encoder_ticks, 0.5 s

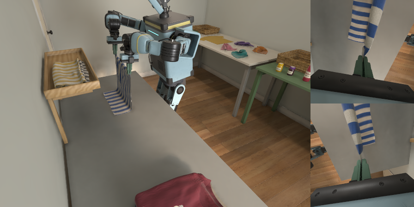R joints 115 34 -93 116 100 -89 -8, 379 -114 1137, 9 0 -100, 100 1 9, 2. L joints 112 50 -95 123 95 -88 -17, 378 202 1104, 10 0 -100, -100 0 -10, 2. Torso joints 514. Base. Camera 715 1285 1611, -36 -75 -56, -90 44 0
3360,2435,988,3373,3186,1036,1952,2,3321,2614,964,3449,3127,1047,1857,2,514,0,0,2048

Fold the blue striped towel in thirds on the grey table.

3317,2450,954,3471,3164,1080,2028,0,3265,2637,933,3533,3095,1075,1917,1,515,0,0,2048
